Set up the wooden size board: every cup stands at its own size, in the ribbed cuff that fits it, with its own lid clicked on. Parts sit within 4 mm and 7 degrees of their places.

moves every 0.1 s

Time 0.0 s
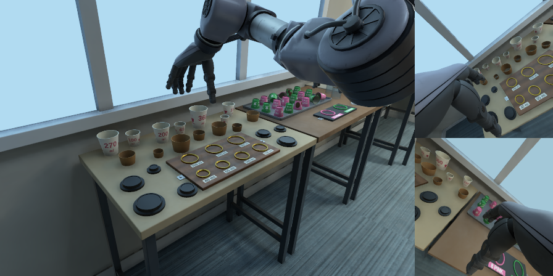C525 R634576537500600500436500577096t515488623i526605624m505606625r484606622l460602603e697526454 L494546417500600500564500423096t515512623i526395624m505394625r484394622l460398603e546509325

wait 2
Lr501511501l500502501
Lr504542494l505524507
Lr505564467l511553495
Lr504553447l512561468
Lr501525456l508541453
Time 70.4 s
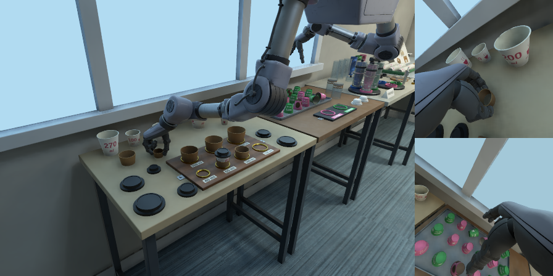C525 R613556607500600500436500577096t515488623i526605624m505606625r484606622l460602603e694533546 L452621474500600500594500465035t515479624i523429625m505429625r489460564l473462558e538550418

Lr500500499
hold
hold
L501491499500498500500t500498500
L504481496500497500500
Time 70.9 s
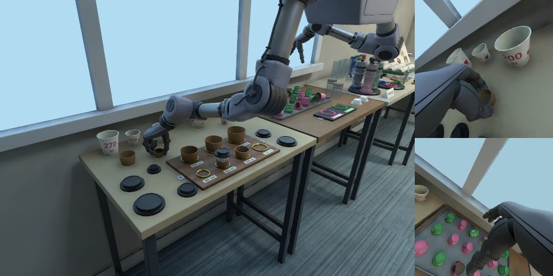C525 R613556607500600500436500577096t515488623i526605624m505606625r484606622l460602603e694533546 L452619474500600500594500467034t515479624i523430625m505430625r489460564l473462557e538550418

L512474489500494500500
L521472482500491500500
L530475475500490500500
L536479471500489499500
L539483467500488499500
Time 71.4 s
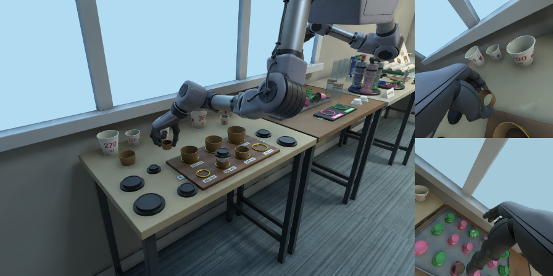C525 R612556607500600500436500577096t515488623i526605624m505606625r484606622l460602603e694533546 L464606464500600500598500482034t515479625i523430625m505430625r489460564l473462557e545544401

L540487467499488500500
L540493467499488500500
L541498466500488499500
L541505466500488499500
L539512467500489500500
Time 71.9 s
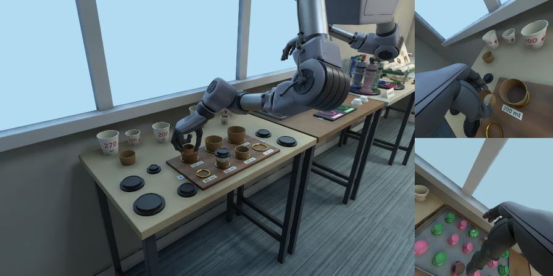C525 R612556607500600500436500577096t515488623i526605624m505606625r484606622l460602603e694533546 L486603445500600500600500504034t515479625i523430625m505430625r489460564l473462557e561533385

L531521475500490500500
L522526482500491500500
L511523492500494499500
L505517497
L501509499500499500500
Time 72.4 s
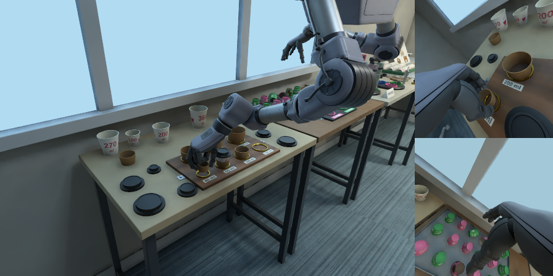C525 R613556607500600500436500577096t515488623i526605624m505606625r484606622l460602603e694533546 L496614437501600500599499517034t515479625i523430625m505430625r489460564l473462557e572533387

hold
hold
hold
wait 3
L499503500
L499506499
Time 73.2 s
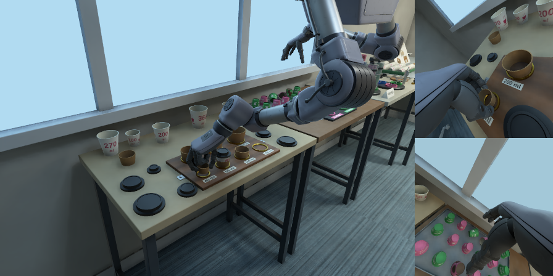C525 R613556607500600500436500577096t515488623i526605624m505606625r484606622l460602603e694533546 L496615437500600500598500517034t515479625i523430625m505430625r489460564l473462557e572534387

L499505499
hold
hold
hold
L500503500t500499500i500501500
L500506500t499500500i500501500m500501500
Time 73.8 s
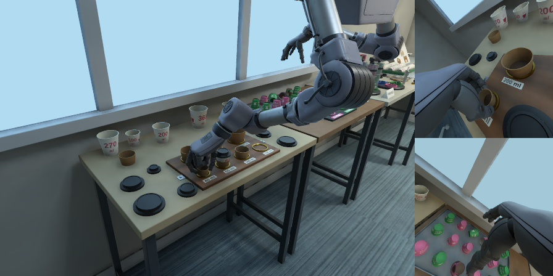C525 R612556607500600500436500577096t515488623i526605624m505606625r484606622l460602603e694533546 L496617437500600500598500517034t515479625i523430625m505430625r489460564l473462557e572534388

L500505500t500501500i500499500m500499500
L500502500
Lt500501500i500498500m500498500
Lt500502500i500498500m500498500
Lt500505500i501494500m500494500
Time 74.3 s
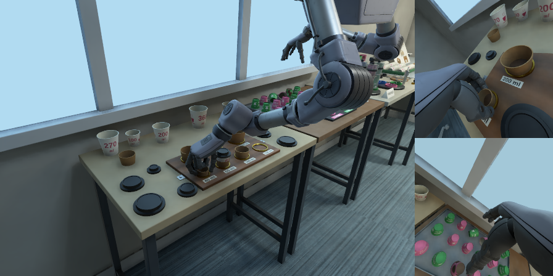C525 R613556607500600500436500577096t515488623i526605624m505606625r484606622l460602603e694533546 L496618437500600500598500517038t515481625i523428625m505428625r489460564l473462557e572535388

Lt500508500i501491500m500491500r500500501l500500501
Lt500507500i501491500m500490500r500500502
Lm500494500l500500502
hold
L500497500t500500499r500500501
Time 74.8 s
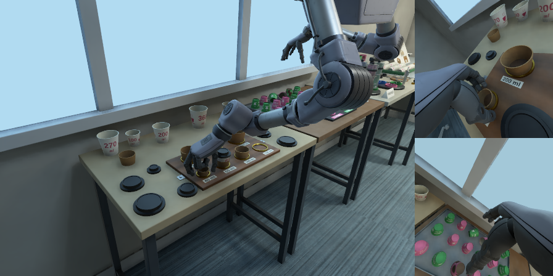C525 R613556607500600500436500577096t515488623i526605624m505606625r484606622l460602603e694533546 L496618437500600500598500517056t515489625i524418625m505418625r489460565l473462559e572535388

L498484500500499500500t500503500i500497500m500497500
L492471499500498500500t500506500i501493500m500493500
L474473495500497500500t500510500i501490500m500490500
L457483491500495500500t500510500i501491500m500490500
L446492491500493500500
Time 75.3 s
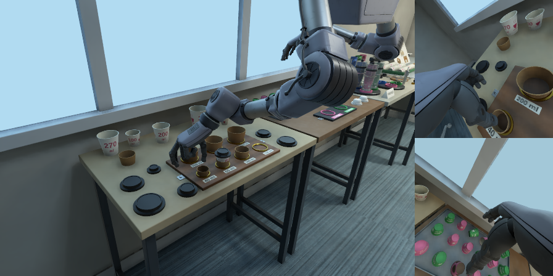C525 R612556607500600500436500577096t515488623i526605624m505606625r484606622l460602603e694533546 L483607435500600501597500523076t515499624i525407626m505407626r489460566l473462559e559530381

L445498490499493500500
L446502490499493500500i500499500
L446504490500493500500
L446507491500493501500
L447510491499493501500
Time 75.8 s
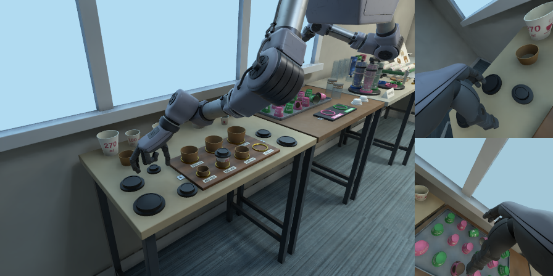C525 R612556607500600500436500577096t515488623i526605624m505606625r484606622l460602603e694533546 L453609430500600500593500536080t514501624i525406626m505406625r489460566l473462559e535529386

L454513492499494500500
L462515493500495500500
L476515495500497501500
L488513498
L497509499
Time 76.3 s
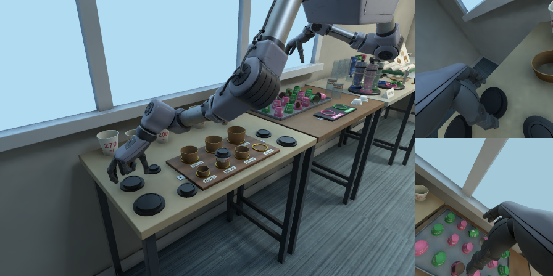C525 R613556607500600500436500577096t515488623i526605624m505606625r484606622l460602603e694533546 L438616427500600500591500542080t514501624i525406626m505406625r489460566l473462559e527536398

hold
hold
L500500501500499500500
L500500501
hold
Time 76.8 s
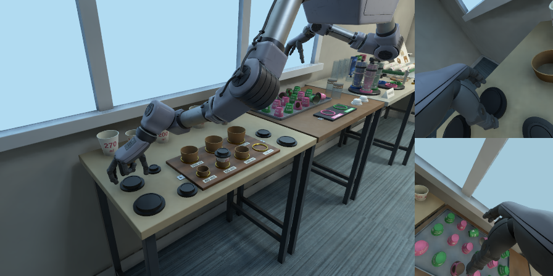C525 R612556607500600500436500577096t515488623i526605624m505606625r484606622l460602603e694533546 L438617427500600500591500542080t514501624i525406626m505406625r489460566l473462559e527537399

hold
L501508500t501499500i500501500m500501500
L500514500t501495500i500504500m500505500
L500512501t500492500i499508500m500508500
Lt500490500i499510500m500511500
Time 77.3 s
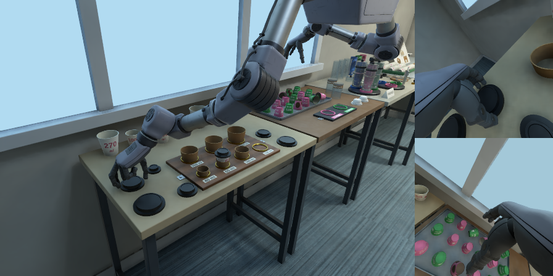C525 R613556607500600500436500577096t515488623i526605624m505606625r484606622l460602603e694533546 L438621427500600500591500542069t515496624i524412626m505411625r489460566l473462559e528539402

L500501499t500489500i499511500m500511500
Lt500489500i499511500m500511500
Lt500502500i499511500m500500499
Lt500499500i500500499m500502499
Lt500493500i500500499m500503499r500500498l500500498
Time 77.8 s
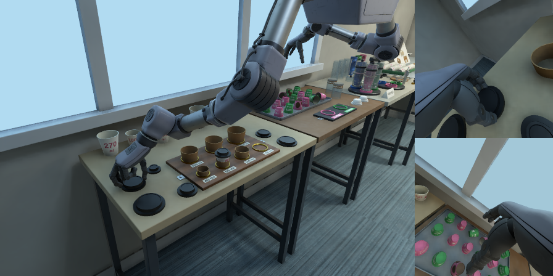C525 R612556607500600500436500577096t515488623i526605624m505606625r484606622l460602603e694533546 L438621427500600500591500542059t515493624i523421625m505417625r489460566l473462559e528539402

Lt501488500m500504500r500500497
Lt501491500i500502500m500503500l500500497
Lt501492500i500506500m500505500r500500497
L500499501r500500497l500500498
L501492504l500500498
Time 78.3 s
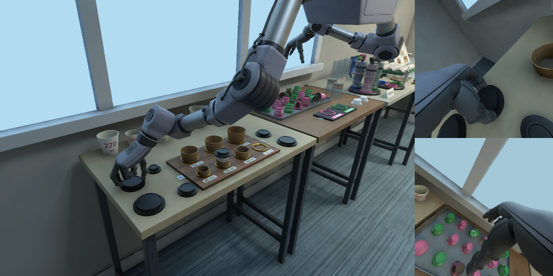C525 R613556607500600500436500577096t515488623i526605624m505606625r484606622l460602603e694533546 L438620427500600500591500542055t515490625i523420625m505419625r489460561l473462556e528539402

L501484510t500491499r500500497l500500498
L502478523
L504478536r500499497l500499498
L506479547
L507480551
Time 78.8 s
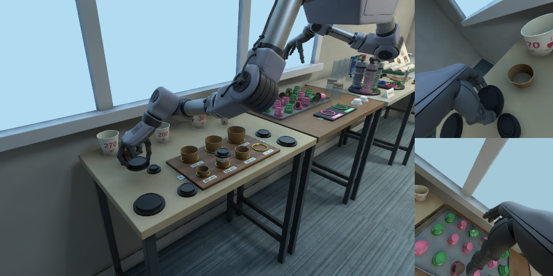C525 R613556607500600500436500577096t515488623i526605624m505606625r484606622l460602603e694533546 L441609444500600500591500542055t515490624i523420625m505419625r488459558l473461553e528541405

L506481552m500504499r500499498l500499498
L506483551
L507484552
L507485553
L507487553
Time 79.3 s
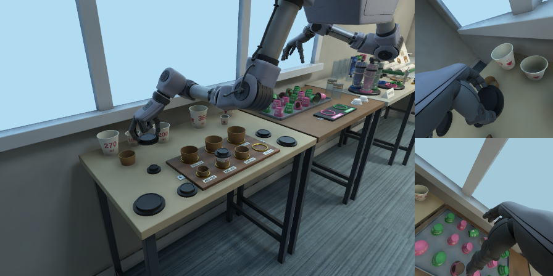C525 R613556607500600500436500577096t515488623i526605624m505606625r484606622l460602603e694533546 L444600472500600500590500543055t515490624i523420625m505419625r488458556l472461551e531550428

L507488554
L507489553
L506491553500501500500
L506494550
L506499543
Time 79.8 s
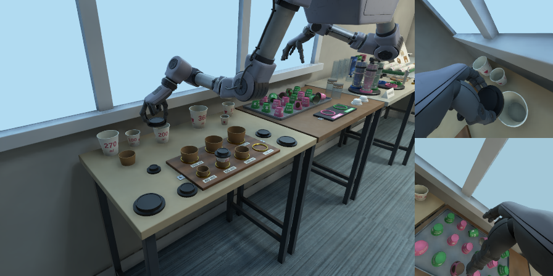C525 R613556607500600500436500577096t515488623i526605624m505606625r484606622l460602603e694533546 L448596499500600500591500542055t515490624i523420625m505419625r488458556l472461551e534552455

L504504529
L502506517
L501505507
hold
hold
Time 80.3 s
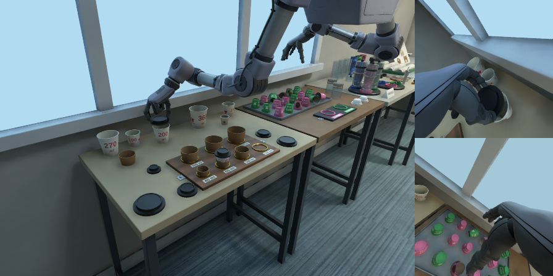C525 R612556607500600500436500577096t515488623i526605624m505606625r484606622l460602603e694533546 L449598506500600500591500542055t515490624i523420625m505419625r488458556l472461551e535550464

hold
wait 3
L501507503
L502513505
L502512505
L501507502
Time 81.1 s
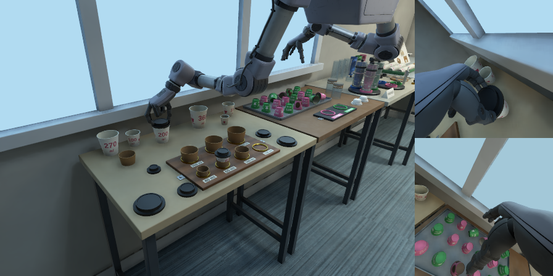C525 R613556607500600500436500577096t515488623i526605624m505606625r484606622l460602603e694533546 L450602508500600500591500542055t515490624i523420625m505419625r488458556l472461551e535550465

L500505500
L501506499
L502509499
L504512498
L506516497
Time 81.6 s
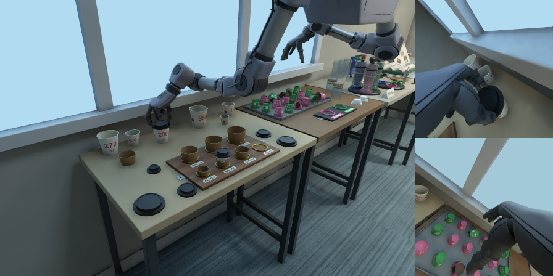C525 R612556607500600500436500577096t515488623i526605624m505606625r484606622l460602603e694533546 L450604508499600500591501542056t514491624i523421625m505420625r488458556l472461551e536550465

L508518496
L509518496
L508517497
L505509498
L502500499
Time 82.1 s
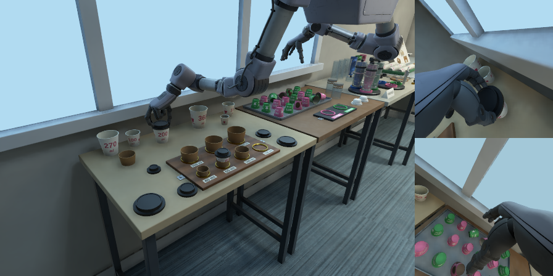C525 R612556607500600500436500577096t515488623i526605624m505606625r484606622l460602603e694533546 L450604508498600500591502542056t514491624i523421625m505419624r488458556l472461551e536550465

L500493499
L498487497
L497484497
L498487497
L500493499
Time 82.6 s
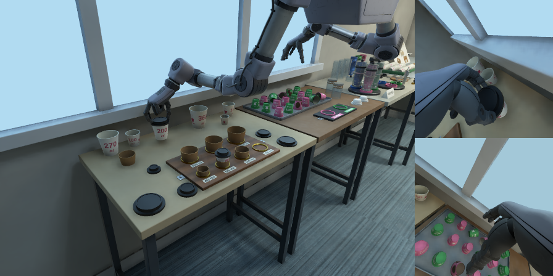C525 R612556607500600500436500577096t515488623i526605624m505606625r484606622l460602603e694533546 L449598506500600500591500542055t514490624i523421625m505419625r488458556l472461551e535550464

hold
L500499500
hold
L500500500
hold
hold
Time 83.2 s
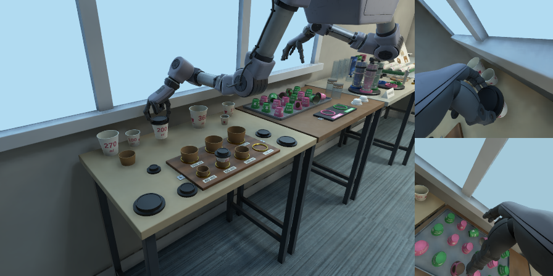C525 R613556607500600500436500577096t515488623i526605624m505606625r484606622l460602603e694533546 L449598506500600500591500542055t514490624i523421625m505419625r488458556l472461551e535550464

hold
L503493496
L507486490
L515483480
L523483471
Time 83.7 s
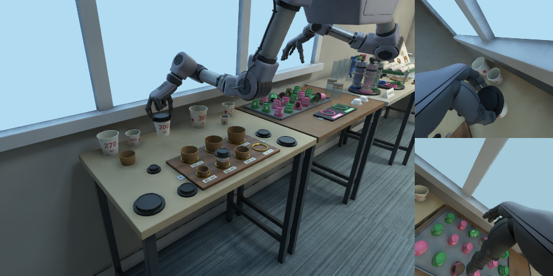C525 R612556607500600500436500577096t515488623i526605624m505606625r484606622l460602603e694533546 L454592500500600500591500542055t514490624i523421625m505419625r488458556l472461551e537552459

L529484463
L530487460
L531490460
L532492459
L533494458
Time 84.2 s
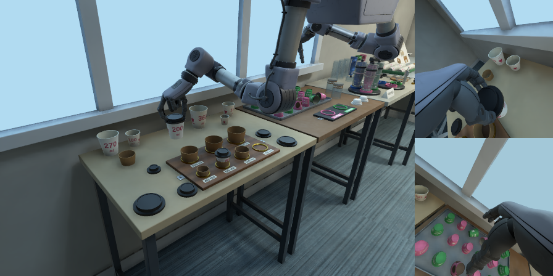C525 R612556607500600500436500577096t515488623i526605624m505606625r484606622l460602603e694533546 L470585479500600500591500542055t514490624i523421625m505419625r488458556l472461551e551555438

L531497459
L528502464
L524506469
L515508480
L508509489
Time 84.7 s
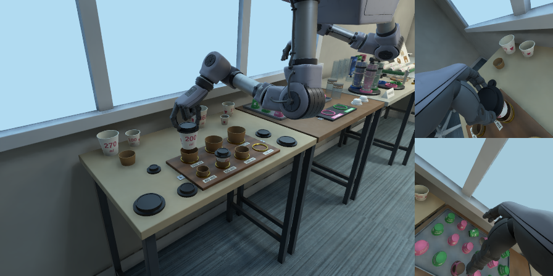C525 R613556607500600500436500577096t515488623i526605624m505606625r484606622l460602603e694533546 L482587463500600500591500542055t514490624i523421625m505419625r488458556l472461551e562552417

L503506497
L501503499
hold
hold
hold
L499521501t500494500i500503500r500499500l500499500
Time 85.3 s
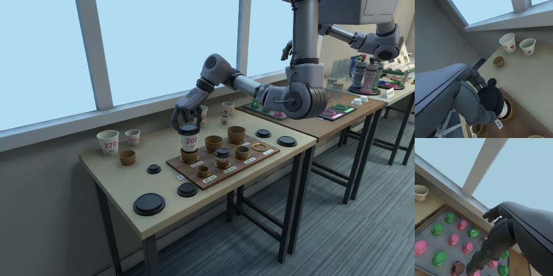C525 R612556607500600500436500577096t515488623i526605624m505606625r484606622l460602603e694533546 L482589463500600500591500542055t514490624i523421625m505419625r488458556l472461551e563551415

L498540501t500498500i500501500m500501500
L499534500t500501500i500499500m500499500r500501500l500501500
L499514500r500501500l500501500
Lt500501500i500499500m500499500
Li500499500m500498500
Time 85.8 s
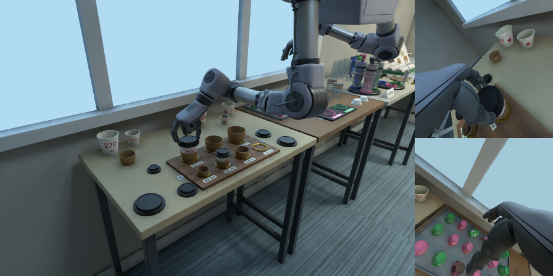C525 R612556607500600500436500577096t515488623i526605624m505606625r484606622l460602603e694533546 L482601463500600500591500542059t514492624i524419625m505418625r488458556l472461551e564552417

L501499500t500503500i500497500m500496500
L501497500t500506500i501492500m500492500r500501503l500501502
Lt501506500i501490500m500492500r500501505l500501505
Lt501504500i501493500r500501505l500501506
Lt501501500r500501506l500501505
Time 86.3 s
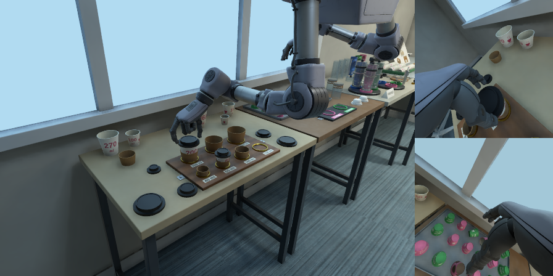C525 R612556607500600500436500577096t515488623i526605624m505606625r484606622l460602603e694533546 L482600463500600500591500542074t515498624i524409625m505409625r489460561l473462556e564552417

Lr500500505l500500503
L498498500t500501500i500498500m500499500r500500504l500500502
L492488501501500500500t500504500i500495500m500495500
L483479503502500501500t500508500i501492500m500492500r500500501
L468480506503500501500t500510500i501490500m500490500
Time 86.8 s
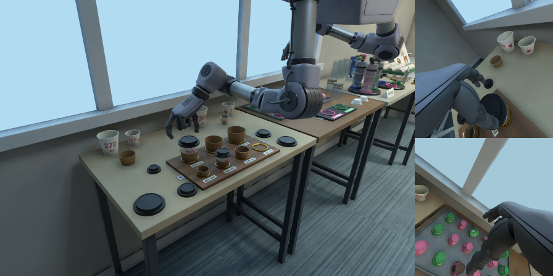C525 R613556607500600500436500577096t515488623i526605624m505606625r484606622l460602603e694533546 L477594464499600502591500542086t515504624i525403625m505403625r489460566l473462559e560551415

L456488508503500501500t500509499i501494500m500490500
L449492510503500502500i500496499
L449495510504500502500i500497499
L449498510504500502500
L449500509504500502500t500501500
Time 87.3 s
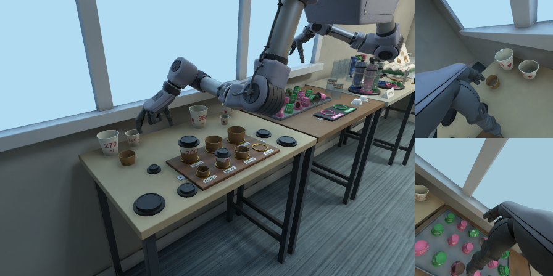C525 R613556607500600500436500577096t515488623i526605624m505606625r484606622l460602603e694533546 L450591469497600509591499542096t515511623i526395624m505395625r489460566l473462559e536549418

L448501509504500503500
L449502509504500503500
L449503510504500502500
L449504510504500502500
L449507510504500503500
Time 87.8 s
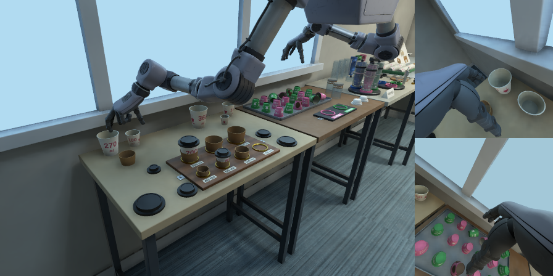C525 R612556607500600500436500577096t515488623i526605624m505606625r484606622l460602603e694533546 L422593475494598516591499542096t515512623i526395624m505394625r489460566l473462559e518545429

L452509509503499503500
L459511508503499502500
L467512507503500502500
L479512505
L490511503
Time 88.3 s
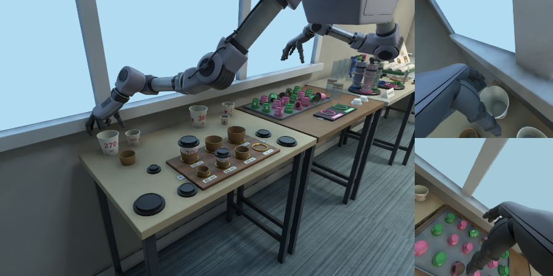C525 R612556607500600500436500577096t515488623i526605624m505606625r484606622l460602603e694533546 L405598478492597521591499542096t515511623i526395624m505394625r489460566l473462559e506539445

L497507502
hold
hold
hold
hold
L499513503t500497501i499506501m500504500
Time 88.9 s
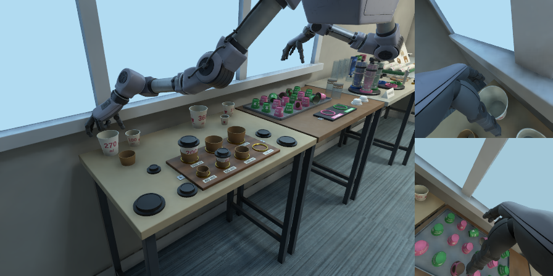C525 R612556607500600500436500577096t515488623i526605624m505606625r484606622l460602603e694533546 L404600479491597520591500542096t515511623i526395624m505394625r489460566l473462559e506538447

L497523505t500494501i499510501m500507500
L498519505t500491501i499512501m500510500
L500508503t500489500i499510500m500511500
L500503500t500490500i500504500m500505500
L500501500t500496500i500503500m500505500
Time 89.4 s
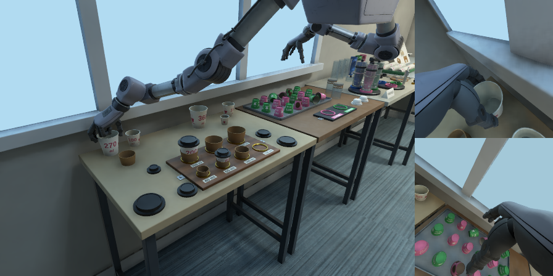C525 R613556607500600500436500577096t515488623i526605624m505606625r484606622l460602603e694533546 L404607480491597521591499542075t515498624i525409626m505407625r489460566l473462559e504536454

Li500501500m500501500
Lt500499500r500500499
Lt500498500m500501500l500500499
Lr500500498
Lt500498500i500502500l500500498
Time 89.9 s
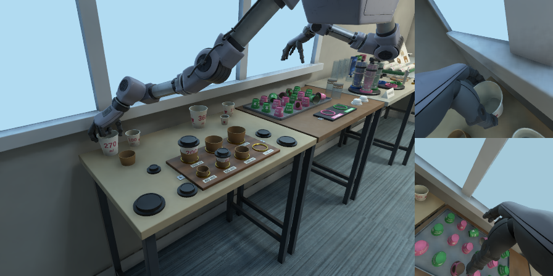C525 R612556607500600500436500577096t515488623i526605624m505606625r484606622l460602603e694533546 L403607480491597521591499542074t515498624i525409625m505409625r489460564l473462558e504536454

hold
Lt500498500
Lt500497500i500502500m500501500
L500499500
L502494500500501500500
L507488500500502500500
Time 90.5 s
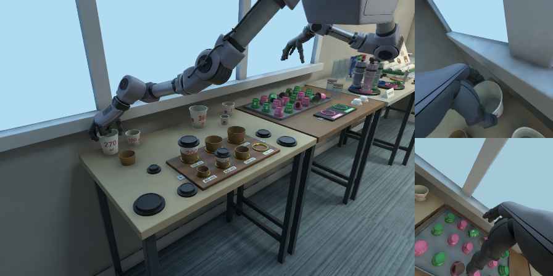C525 R612556607500600500436500577096t515488623i526605624m505606625r484606622l460602603e694533546 L404605480491597521591500541072t515497624i524410625m505410625r489460564l473462557e505537453

L517486501500504500500
L529486502500507500500
L542487502500510500500
L550487502500512500500
L554488503500512500500
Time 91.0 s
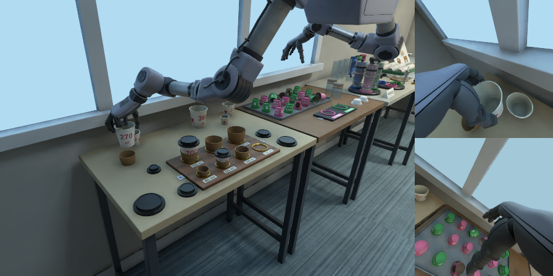C525 R613556607500600500436500577096t515488623i526605624m505606625r484606622l460602603e694533546 L424597481493598521596501527071t515497624i524410625m505410625r489460564l473462557e518545434

L554489503501512499500
L555490503501513499500t501498500i500503500m500501500
L556490502500513499500
L556491502500512499500
L554492502501512499500i500502500
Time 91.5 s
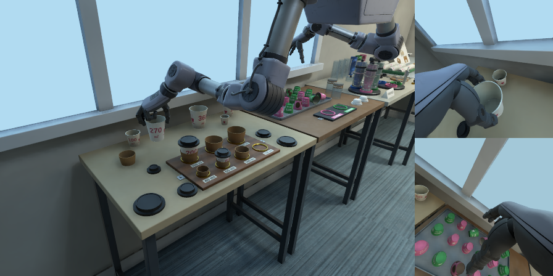C525 R613556607500600500436500577096t515488623i526605624m505606625r484606622l460602603e694533546 L453592482499598522600500505071t515496624i524411625m505411625r489460564l473462557e535548415

L554493501501513499500t500498500
L555494500500513499500i500501500l500500501
L555495501500512500500
L555495501501512500500t500499500r500500501
L555496500501512499500
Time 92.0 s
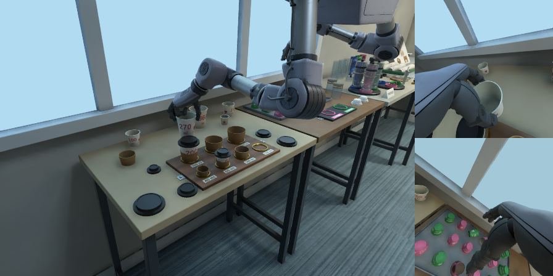C525 R613556607500600500436500577096t515488623i526605624m505606625r484606622l460602603e694533546 L483588482503597522598501483070t515496624i524411625m505411625r489460564l473462558e558548406

L555497499500513499500
L551501499500512499500
L544503499500510499500t499499500
L531506499500506500500l500500501
L517508499501503500500
